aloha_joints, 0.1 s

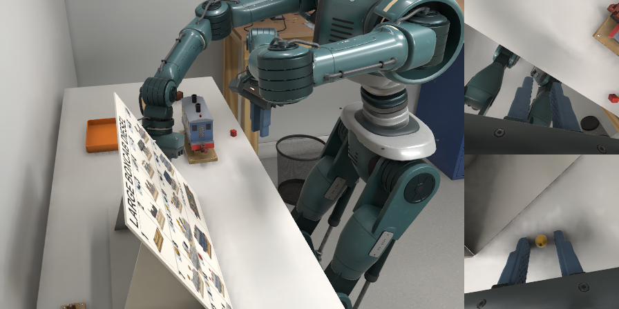R joints 80 -1 -104 55 91 -58 -3, 550 78 866, 13 23 -97, 87 -49 0, 33. L joints 89 21 -99 124 -96 83 -56, 294 29 953, 0 0 -100, 34 -94 0, 24. Torso joints 435. Base. Camera 610 1044 1485, -21 -84 -49, -97 24 0
[1.551, 0.365, -1.729, 2.169, -1.677, 1.448, -0.981, 0.22, 1.403, -0.024, -1.813, 0.965, 1.582, -1.018, -0.053, 0.30, 0.435, 0.000, 0.000, 0.000]

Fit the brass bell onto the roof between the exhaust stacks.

[1.551, 0.365, -1.729, 2.169, -1.677, 1.449, -0.980, 0.22, 1.403, -0.024, -1.813, 0.964, 1.582, -1.018, -0.054, 0.00, 0.435, 0.000, 0.000, 0.000]
